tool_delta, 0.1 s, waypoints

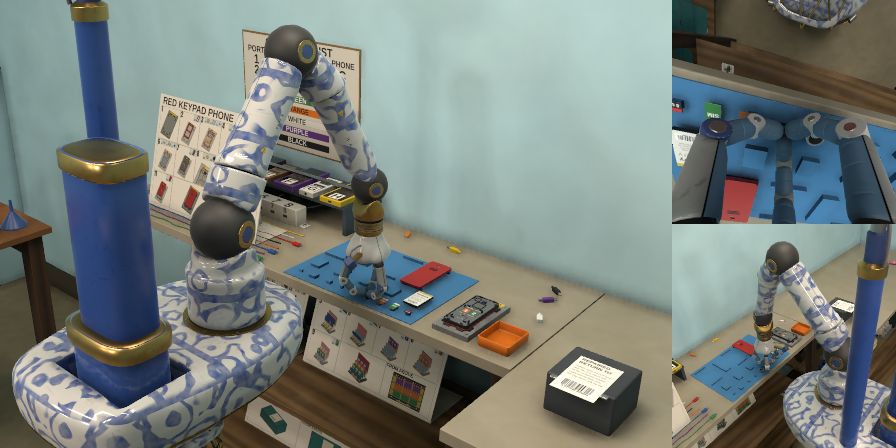R 67 830 1554, 0 100 0, -56 0 83, 4, tips 0 -10 133, 9 5 133, -9 5 133. Base. Camera 838, 0 39 92, 100 0 0

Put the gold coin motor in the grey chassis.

R500499491500500502496t500501500i497498498m503498498 B501500500
